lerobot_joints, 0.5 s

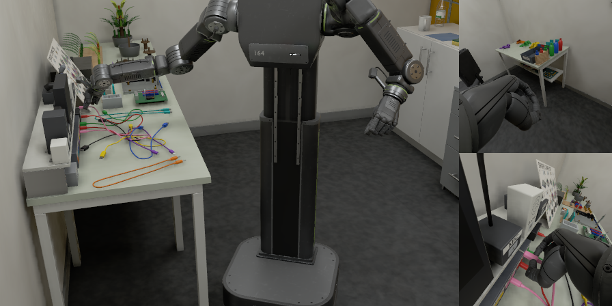R joints -37 37 61 71 9 -67 109, 35 -801 115, 22 -36 -91, -86 -51 0, 2, tips 16 28 90, 15 47 92, 5 38 51, -9 36 46, -19 36 42. L joints 120 -4 136 127 -63 -78 -111, 419 303 261, 4 -50 -87, -100 -9 0, 0, tips 14 -36 90, 16 -45 92, 5 -37 57, -8 -35 51, -18 -34 46. Torso joints 822. Base. Camera 1820 343 827, -87 -27 -41, -28 96 -3
{"right_j1.pos": -37.1, "right_j2.pos": 37.4, "right_j3.pos": 61.5, "right_j4.pos": 71.2, "right_j5.pos": 9.2, "right_j6.pos": -66.8, "right_j7.pos": 108.6, "right_grip.pos": 2, "right_thumb_x.pos": 15.9, "right_thumb_y.pos": 28.1, "right_thumb_z.pos": 89.9, "right_index_x.pos": 15.4, "right_index_y.pos": 46.9, "right_index_z.pos": 91.5, "right_middle_x.pos": 5.4, "right_middle_y.pos": 37.9, "right_middle_z.pos": 51.3, "right_ring_x.pos": -9.0, "right_ring_y.pos": 36.5, "right_ring_z.pos": 45.8, "right_little_x.pos": -18.6, "right_little_y.pos": 36.2, "right_little_z.pos": 41.7, "left_j1.pos": 119.5, "left_j2.pos": -3.5, "left_j3.pos": 136.2, "left_j4.pos": 127.2, "left_j5.pos": -62.9, "left_j6.pos": -78.1, "left_j7.pos": -110.9, "left_grip.pos": 0, "left_thumb_x.pos": 14.4, "left_thumb_y.pos": -36.2, "left_thumb_z.pos": 89.9, "left_index_x.pos": 16.4, "left_index_y.pos": -45.3, "left_index_z.pos": 91.7, "left_middle_x.pos": 5.5, "left_middle_y.pos": -36.5, "left_middle_z.pos": 57.4, "left_ring_x.pos": -8.4, "left_ring_y.pos": -34.9, "left_ring_z.pos": 51.3, "left_little_x.pos": -18.3, "left_little_y.pos": -33.8, "left_little_z.pos": 46.4, "t1.pos": 821.9, "forward.pos": 0.0, "left.pos": 0.0, "turn_left.pos": 0.0}

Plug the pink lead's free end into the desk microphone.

{"right_j1.pos": -36.8, "right_j2.pos": 38.7, "right_j3.pos": 61.0, "right_j4.pos": 69.5, "right_j5.pos": 10.2, "right_j6.pos": -66.5, "right_j7.pos": 106.9, "right_grip.pos": 0, "right_thumb_x.pos": 16.0, "right_thumb_y.pos": 39.6, "right_thumb_z.pos": 83.3, "right_index_x.pos": 18.4, "right_index_y.pos": 35.1, "right_index_z.pos": 83.7, "right_middle_x.pos": 5.3, "right_middle_y.pos": 38.6, "right_middle_z.pos": 51.2, "right_ring_x.pos": -9.2, "right_ring_y.pos": 36.7, "right_ring_z.pos": 45.7, "right_little_x.pos": -18.1, "right_little_y.pos": 35.7, "right_little_z.pos": 42.1, "left_j1.pos": 119.5, "left_j2.pos": -3.5, "left_j3.pos": 136.2, "left_j4.pos": 127.2, "left_j5.pos": -62.9, "left_j6.pos": -78.1, "left_j7.pos": -110.9, "left_grip.pos": 0, "left_thumb_x.pos": 14.6, "left_thumb_y.pos": -38.3, "left_thumb_z.pos": 88.7, "left_index_x.pos": 16.6, "left_index_y.pos": -43.8, "left_index_z.pos": 90.7, "left_middle_x.pos": 5.5, "left_middle_y.pos": -36.5, "left_middle_z.pos": 57.4, "left_ring_x.pos": -8.4, "left_ring_y.pos": -34.9, "left_ring_z.pos": 51.3, "left_little_x.pos": -18.3, "left_little_y.pos": -33.8, "left_little_z.pos": 46.4, "t1.pos": 821.9, "forward.pos": 0.0, "left.pos": 0.0, "turn_left.pos": 0.0}
